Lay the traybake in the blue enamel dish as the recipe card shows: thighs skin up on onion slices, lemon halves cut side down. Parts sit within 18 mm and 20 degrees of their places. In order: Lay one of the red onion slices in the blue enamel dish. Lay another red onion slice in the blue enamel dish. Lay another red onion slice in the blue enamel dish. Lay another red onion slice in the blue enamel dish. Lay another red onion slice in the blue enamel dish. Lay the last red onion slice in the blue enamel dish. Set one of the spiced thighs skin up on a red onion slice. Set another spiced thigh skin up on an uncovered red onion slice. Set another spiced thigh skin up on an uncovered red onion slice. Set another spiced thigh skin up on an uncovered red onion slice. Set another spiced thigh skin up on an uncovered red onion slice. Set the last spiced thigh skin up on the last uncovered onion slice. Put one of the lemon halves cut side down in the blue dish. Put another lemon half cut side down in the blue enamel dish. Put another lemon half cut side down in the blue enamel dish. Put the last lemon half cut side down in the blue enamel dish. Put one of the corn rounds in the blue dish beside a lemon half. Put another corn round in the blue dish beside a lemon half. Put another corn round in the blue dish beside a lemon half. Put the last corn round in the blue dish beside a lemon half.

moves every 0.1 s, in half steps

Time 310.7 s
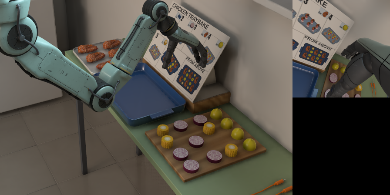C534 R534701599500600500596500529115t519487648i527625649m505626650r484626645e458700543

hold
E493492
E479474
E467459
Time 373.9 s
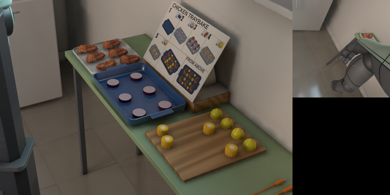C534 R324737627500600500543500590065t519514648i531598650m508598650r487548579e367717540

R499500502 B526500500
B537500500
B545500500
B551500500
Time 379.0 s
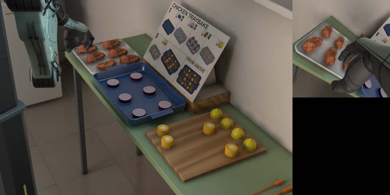C534 R421737695500600500589500546065t519514648i531598650m508598650r487548579e402717600

R500490500e500490500
R500474500e500472500
R500460500e500460500
R500458500e500458500
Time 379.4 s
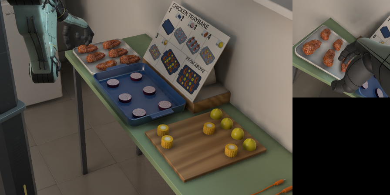C534 R421730695500600500589500546065t519514648i531598650m508598650r487548579e402712600

R500466500e500464500
R500482500e500480497
hold
hold
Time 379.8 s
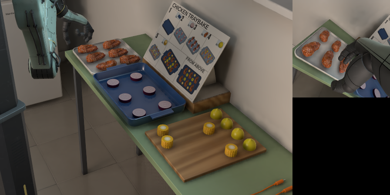C534 R421727695500600500589500546065t519514648i531598650m508598650r487548579e402707600

hold
hold
R504504505502486499500
R510508512502468496500
R517512517502452493500
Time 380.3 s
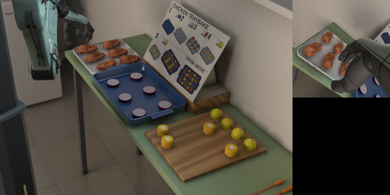C534 R422728696501600501583499556065t519514648i531598650m508598650r487548579e403708598

R521516519504442492500
R522518523505436491500
R522520523504434489500
R521520522504436489500
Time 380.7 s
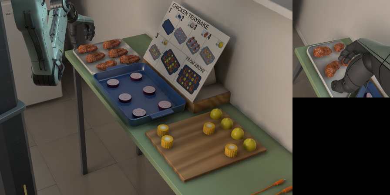C534 R426732701508600504548493587065t519514648i531598650m508598650r487548579e407710591

R521520522501438489500
R522520523501440489500
R522520523501440489500
R521522522498440488500
